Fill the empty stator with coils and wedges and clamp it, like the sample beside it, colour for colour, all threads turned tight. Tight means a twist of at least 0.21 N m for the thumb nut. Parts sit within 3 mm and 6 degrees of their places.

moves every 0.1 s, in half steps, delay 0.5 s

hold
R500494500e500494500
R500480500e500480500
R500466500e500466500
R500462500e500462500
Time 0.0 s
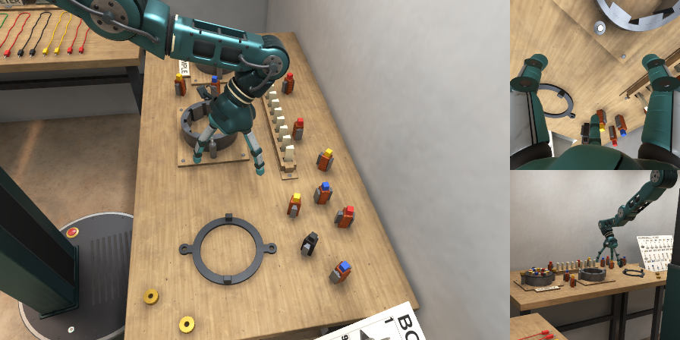C552 R493638373500600500595500531148t500416653i573542653m427542653e448557374

R497470501e500468500
hold
R500498500
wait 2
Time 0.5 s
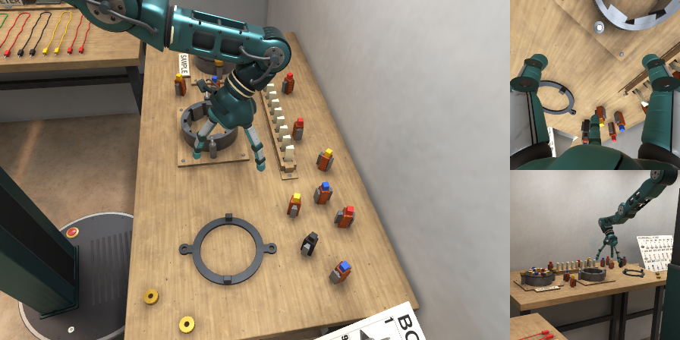C552 R493632373500600500595500531148t500416653i573542653m427542653e448551374

hold
R505498503500500496500t500503500i498499500m502499500
R512498507501502491500t500508500i493496500m507496500
R523496512502502485500t500512500i490494500m510494500
R535494519502504480500t500511500i490494500m510494500
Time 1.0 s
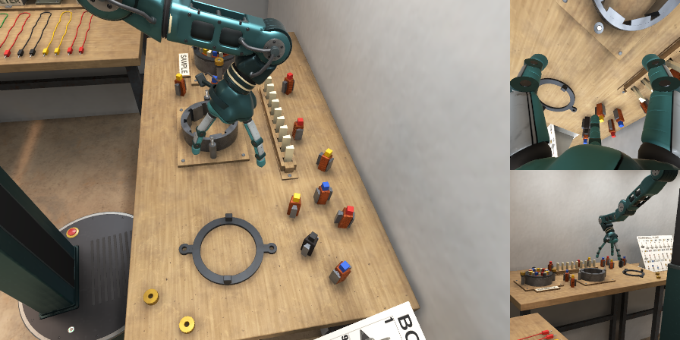C552 R493631373500600500595500531148t500416653i573542653m427542653e448549374

R537492524503506476500t500508500i491495500m509495500
R534488530505510475500t500505500i491495500m509495500
R525490536506514478500t500504500i491495500m509495500
R517490541507516481500t500505500i491495500m509495500
R509494547508520486500t500507500i491495500m509495500
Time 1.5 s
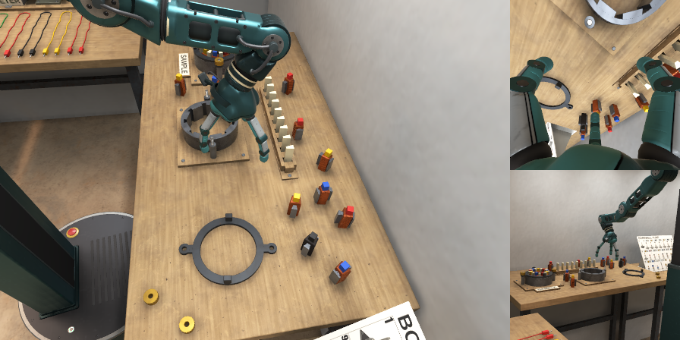C552 R498630375510600501595490530129t500427653i563536653m437536653e446552375

R502494550510522487500t500508500i490494500m510494500
R497494552511524490500t500508500i490494500m510494500
R491496550510524495500t500508500i490494500m510494500
R485496552511524497500t500508500i490494500m510494500
R482500550512522500500t500508500i489494500m511494500
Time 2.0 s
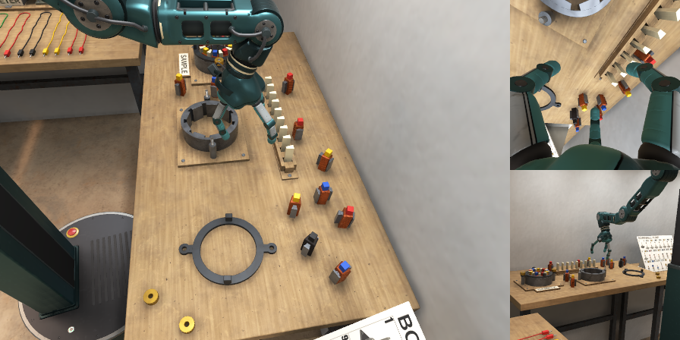C552 R504627385528596503595472516104t500436653i550529653m450529653e440558377

R476502548511522502500t500509500i489494500m511494500
R472504546510522506500t500512500i489494500m511494500
R470504545509520508500t500512500i489494500m511494500
R470502543508518507500t500513500i490494500m510494500
R466504540507516509500t500513499i495497499m505497499
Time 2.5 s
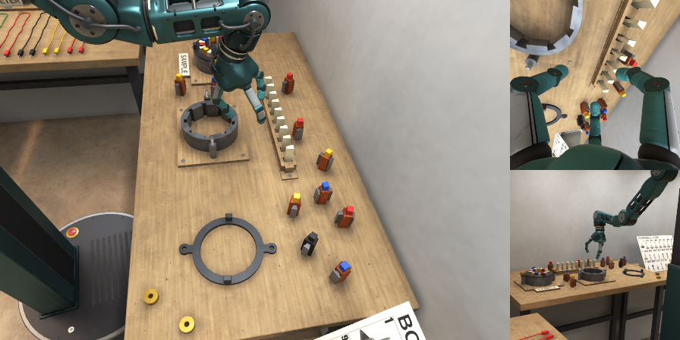C552 R502626399534594505594467492073t500448653i536521653m464521653e434563381

R465504539507516509500t500513499i496498499m504498499
R464506537505516510500t500504499i497499499m503499499
R461506535504514512500t500506497i488493495m512493495
R461506535504512512500t500501500i499499500m501499500
R459506534503512511500t500503501
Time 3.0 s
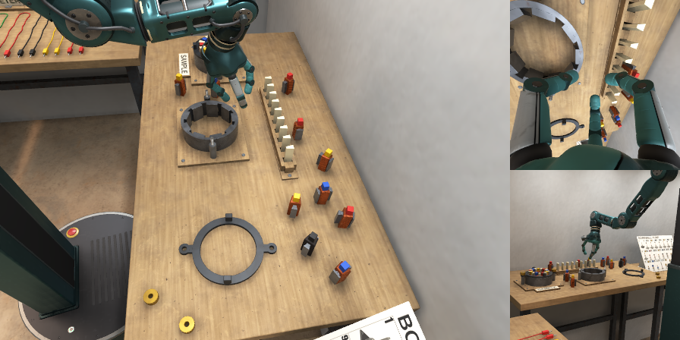C552 R494627410529596506593474473039t500466653i521512653m479512653e430566384

R458506531500512512500
R456506530499510513500t500503501
R456508527499510513500t500507497i491495496m509495496
R456508527499510513500t500516493i480488489m520488489
R454506526497508512500t500500501i502501501m498501501
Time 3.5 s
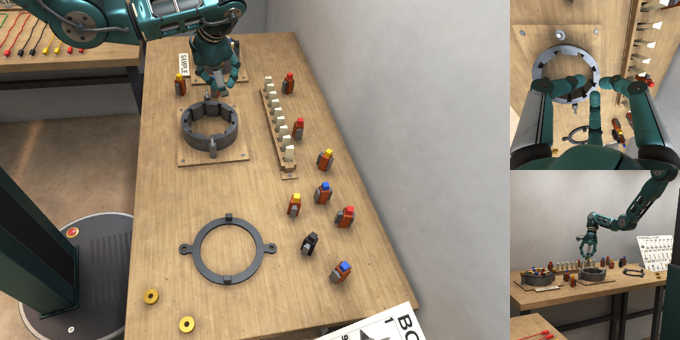C552 R483629420520598506590484460026t500474652i516509651m484509651e425569387

R454506526497508512500
R453508523497508512500
R454508526496508511500t500497501
R460506532497510510500
R465504539499514506500
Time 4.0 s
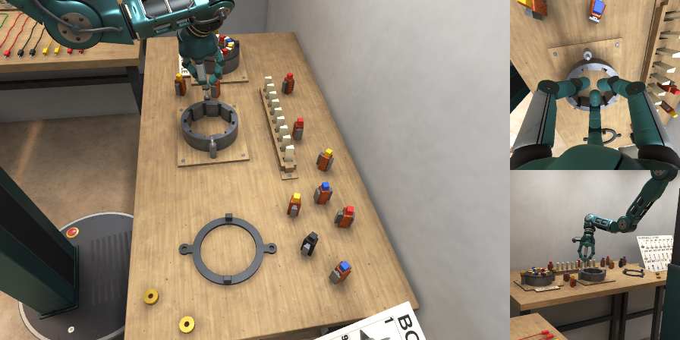C552 R472630426510599504588493453004t500486648i507504647m493504647e422570389

R470506543499518502500
R473506545500520500500
R474506547502520501500
R474506547502520501500
R475506546502518501500
